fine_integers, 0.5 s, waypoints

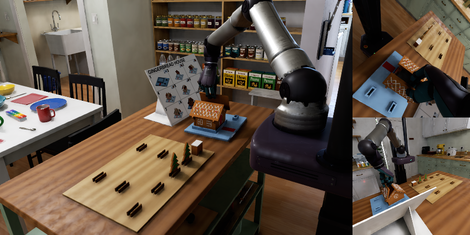R 505 -351 157, 1 -35 -94, -8 93 -35, 3, tips 15 38 124, 23 56 125, 6 56 125, -10 38 59, -21 39 54. Base. Camera -75 803 629, 52 -75 -41, -83 -55 -4
50508,-35075,15688,1297,-30873,5551,299,1485,3778,12424,2347,5601,12505,569,5552,12495,-985,3807,5918,-2126,3944,5433,0,0,0

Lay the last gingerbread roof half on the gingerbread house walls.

50509,-35072,15705,1297,-30871,5553,1630,1476,3115,12440,2375,6195,12511,570,6147,12504,-985,3907,6418,-2126,3844,5633,-5,17,2
